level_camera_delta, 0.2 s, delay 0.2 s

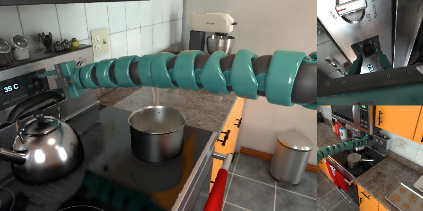R -368 263 711, -95 22 22, 20 97 -13, 46. Camera 459, 0 43 90, 100 0 0

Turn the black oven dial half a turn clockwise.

R501501499500500500500
